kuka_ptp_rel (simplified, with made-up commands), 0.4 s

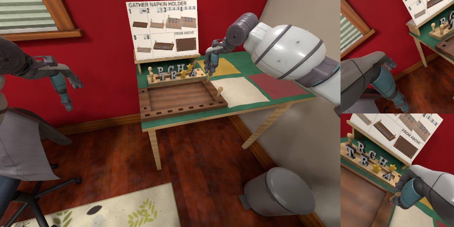R joints 100 60 -53 100 59 -75 34, 830 -382 102, -2 -1 -100, 100 0 -2, 14, tips 22 38 153, 29 71 154, 6 73 155. L joints 82 49 -27 120 48 -98 40, 730 279 135, 0 0 -100, -100 0 0, 119, tips 22 14 152, 30 -130 154, 6 -130 154. Torso joints 273. Base. Camera 256 -18 459, 65 -15 -75, -23 -97 0

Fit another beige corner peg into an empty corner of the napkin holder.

R: PTP_REL {A1 -0.46, A2 0.00, A3 -0.05, A4 0.03, A5 -0.29, A6 0.41, A7 0.13}
R: GRIP(0.0)
